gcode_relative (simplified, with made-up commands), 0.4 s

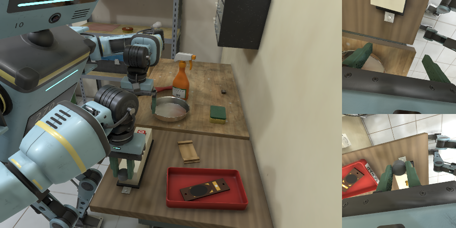R 463 -215 110, -1 0 -100, -100 -8 1, 28. L 388 112 99, 0 0 -100, -100 -9 0, 110. Base. Camera 655 -587 563, -16 82 -55, 97 22 4

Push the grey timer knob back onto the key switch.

T1 G91 G1 X-11.6 Y62.8 Z2.7 A0.0 B0.0 C0.0 S18.5
T2 G91 G1 X-0.1 Y-0.3 Z0.2
